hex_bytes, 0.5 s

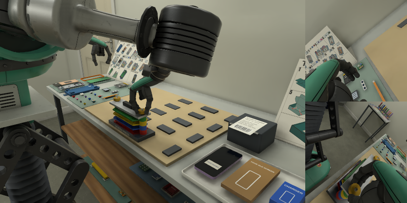R -48 315 720, 0 100 0, -85 0 53, 20, tips 15 29 124, 23 62 125, 5 64 125, -10 43 56, -22 42 51. L -268 227 1151, 0 100 -1, -78 -1 -63, 50, tips 15 -14 124, 23 -79 125, 6 -79 125, -10 -41 66, -22 -39 60. Base. Camera 437, -1 37 93, 100 3 0

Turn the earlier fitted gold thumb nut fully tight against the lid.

7F18078008028039BAF4F8008008008008008008008008008008008008008008008008008008008008007B0800800800800800800800800800800800800800800800800800800
